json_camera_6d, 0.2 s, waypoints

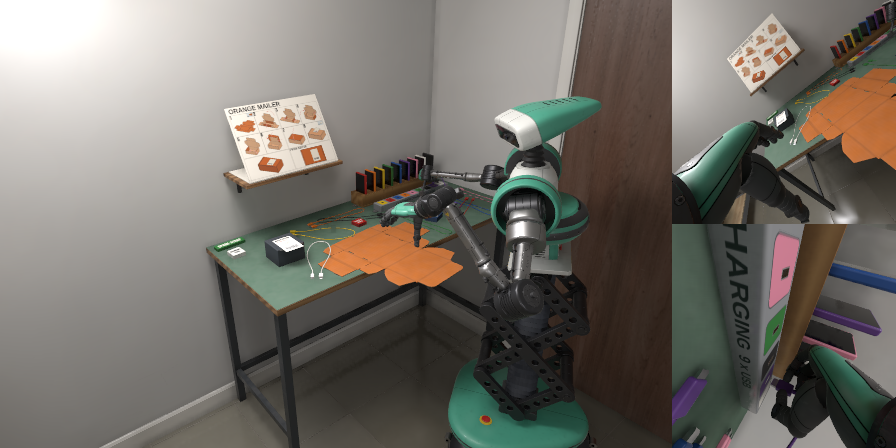R 509 -227 2482, 74 14 66, -62 -25 75, 4, tips 19 33 106, 18 60 107, 6 45 63, -10 43 56, -22 42 51. L 204 26 1450, -13 79 60, 61 54 -58, 96, tips 15 12 123, 21 -106 124, 4 -106 125, -13 -107 122, -28 -104 102. Base. Camera 1763, -4 -91 -42
{"right": {"position": [0.509, -0.227, 2.482], "rotation": [-0.264, 0.960, 0.096, -0.618, -0.245, 0.747], "gripper": 0.004, "thumb": [0.019, 0.033, 0.106], "index": [0.018, 0.060, 0.107], "middle": [0.006, 0.045, 0.063], "ring": [-0.010, 0.043, 0.056], "little": [-0.022, 0.042, 0.051]}, "left": {"position": [0.204, 0.026, 1.450], "rotation": [0.786, -0.290, 0.546, 0.606, 0.540, -0.584], "gripper": 0.096, "thumb": [0.015, 0.012, 0.123], "index": [0.021, -0.106, 0.124], "middle": [0.004, -0.106, 0.125], "ring": [-0.013, -0.107, 0.122], "little": [-0.028, -0.104, 0.102]}, "base": [0.000, 0.000, 0.000]}

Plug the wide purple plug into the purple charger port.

{"right": {"position": [0.509, -0.223, 2.484], "rotation": [-0.264, 0.961, 0.082, -0.623, -0.235, 0.747], "gripper": 0.000, "thumb": [0.019, 0.039, 0.103], "index": [0.019, 0.055, 0.104], "middle": [0.006, 0.045, 0.063], "ring": [-0.010, 0.043, 0.055], "little": [-0.022, 0.042, 0.051]}, "left": {"position": [0.204, 0.025, 1.450], "rotation": [0.786, -0.289, 0.547, 0.605, 0.542, -0.583], "gripper": 0.096, "thumb": [0.015, 0.012, 0.123], "index": [0.021, -0.106, 0.124], "middle": [0.004, -0.106, 0.125], "ring": [-0.013, -0.107, 0.122], "little": [-0.028, -0.104, 0.102]}, "base": [0.000, 0.000, 0.000]}
